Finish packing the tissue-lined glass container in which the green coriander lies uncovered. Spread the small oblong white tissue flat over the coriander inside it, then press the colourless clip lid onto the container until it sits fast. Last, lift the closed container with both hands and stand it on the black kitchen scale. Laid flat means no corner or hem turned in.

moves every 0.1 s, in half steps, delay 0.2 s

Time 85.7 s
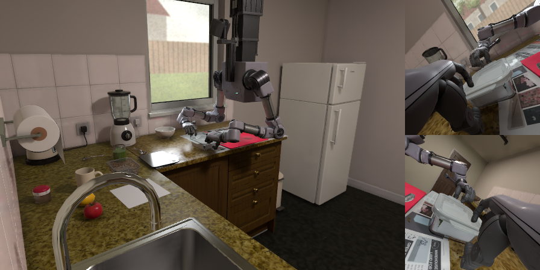C516 R484634698526581448524443422026t516518609i523574610m505543575r489540566l473538559e531613784 L511634660461582543565557450026t515481608i523425610m505456574r489460566l473462560e616612660

R511500507 L512500509 B508501499
R511500507 L511500507 B507501499
R511500507 L511500507500498500500 B507501499
R508500505 L510500505 B506501499
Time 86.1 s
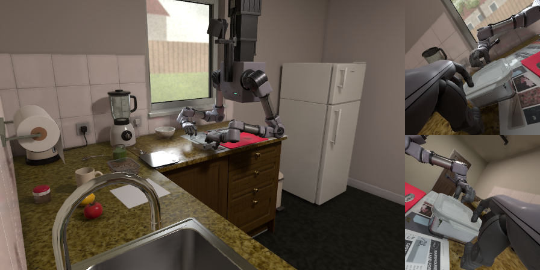C516 R484634698526581448524443422026t516518609i523574610m505543575r489540566l473538559e530612785 L511634660461582543565557450026t515481608i523425610m505456574r489460566l473462560e616610660

R507500503 L508500505 B505501499
R507500503 L505500504 B503501499
R507502503 L504500502 B502501500
L506500501
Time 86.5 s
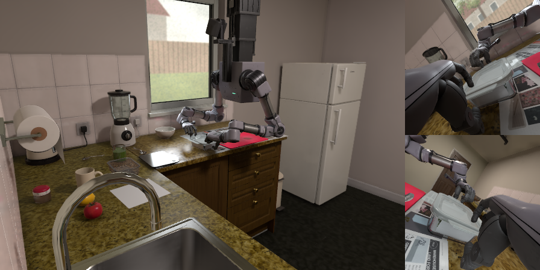C516 R484634698526581448524443422026t516518609i523574610m505543575r489540566l473538559e530611785 L510634660461582542565557450026t515481608i523425610m505456574r489460566l473462560e616609660

L503500501 B501500500
hold
hold
hold
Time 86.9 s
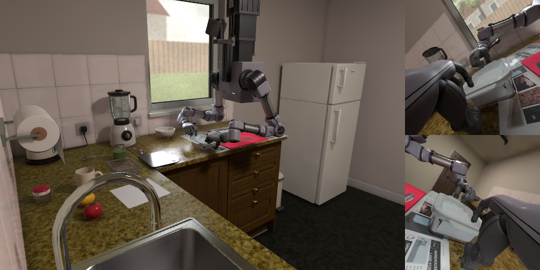C516 R484634698526581448524443422026t516518609i523574610m505543575r489540566l473538559e530611785 L511634660461582542565557450026t515481608i523425610m505456574r489460566l473462560e616608660

hold
R506500494500504500500 L498500508501504502500
R513500490500508500500 L496498517503508505500
R518500487500510500500 L495498519506510506500
R516500488500512500500 L495500519505510504500
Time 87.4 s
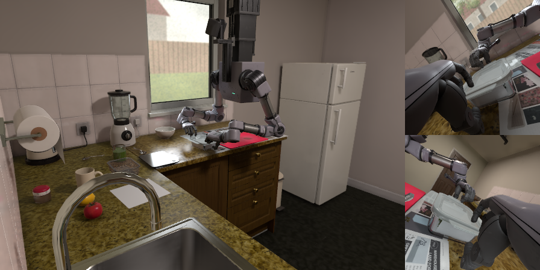C516 R484634697526581448523443421026t516518609i523574610m505543575r489540566l473538559e531611785 L511634660461581543565557450026t515481608i523425610m505456574r489460566l473462560e615609660

R512500488500510500500 L494500520505510504500
R511498491500506500500 L494498520505508504500
R507500493500504500500 L495498515502506503500
R507500493 L496500509
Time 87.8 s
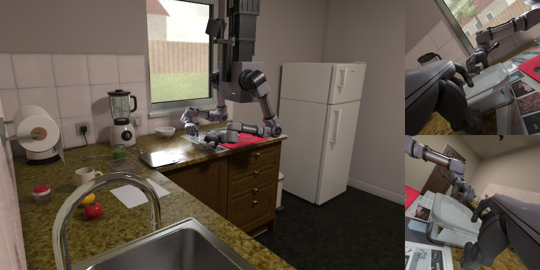C516 R487634695522581446517443420026t516518609i523574610m505543575r489540566l473538559e538612782 L509634665462578549559562447026t515481608i523425610m505456574r489460566l473462560e612610663

R506500494 L497502507
R504500495 L496500505
R503500493 L496500505
R503500493 L496500505
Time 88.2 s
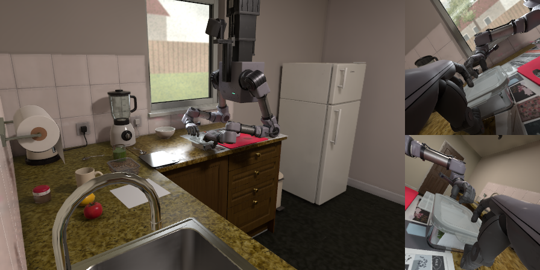C516 R489634693521581446515443420026t516518609i523574610m505543575r489540566l473538559e541612780 L509634667462577551556563446026t515481608i523425610m505456574r489460566l473462560e609610666

R504500495 L496500505
R504500495 L496500505
hold
L498500504
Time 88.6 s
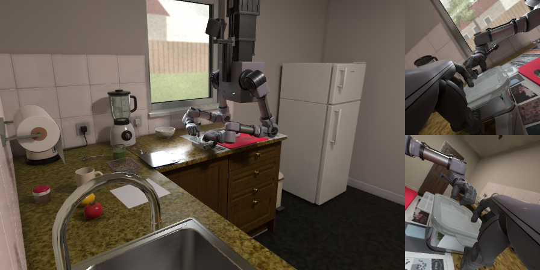C516 R489634692520581446515443420027t515517609i523574610m505543575r489540566l473538559e543613777 L508634668462577550556563446027t515482608i523425610m505456574r489460566l473462560e608611668

Rt501503500
Lt501497500
R502498496
R502492496t501504500 L498492501t501496500
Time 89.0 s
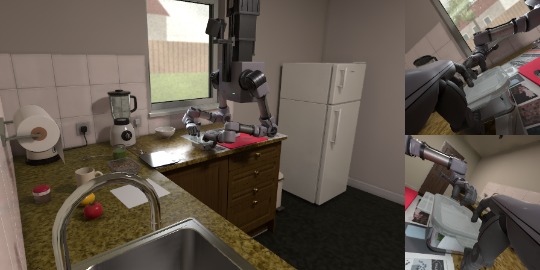C516 R490634692521582446516443419028t515516609i523574610m505543575r489540566l473538559e543613777 L508634669462578550556563446028t515484608i523425610m505456574r489460566l473462560e607611669

R501484497t502505499 L498484501
R501478497 L498478501t501495500
R501476497t502506499 L497476502t501494499
R502484499t502506499 Lt501493499
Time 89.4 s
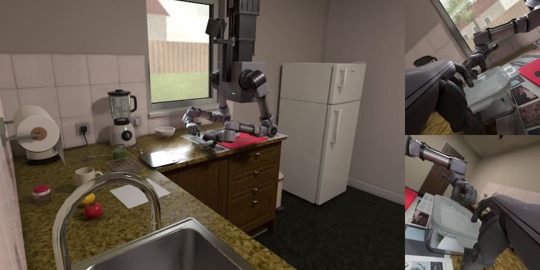C516 R490633692521582446515443419028t515516609i523574610m505543575r489540566l473538559e542613777 L508633669462578550556563446029t515484609i523425610m505456574r489460566l473462560e607611669

Rt502507499
L499496503t502492499
Rt502508499
Lt502491498
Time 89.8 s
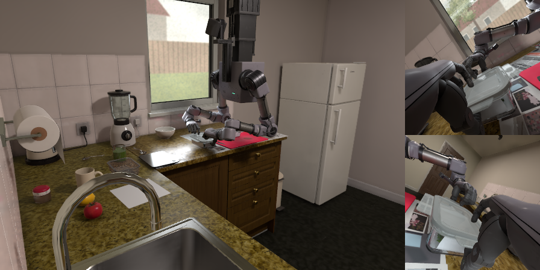C516 R490630692521582446515443419028t515516609i523574610m505543575r489540566l473538559e542613778 L508630669462578550556563446029t515484609i523425610m505456574r489460566l473462560e607611670

Rt503508498
Rt503508498 L497498502t502490498
Rt503509498
Lt502490498
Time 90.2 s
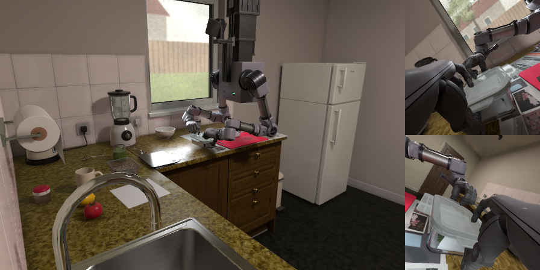C516 R490630692521582446515443419027t515517609i523574610m505543575r489540566l473538559e542613778 L508630669462578550556563446028t515484609i523425610m505456574r489460566l473462560e607610670

hold
R496496490t503509499 L491496496t501489498
R485492479 L479492485
R469486465 L464486473
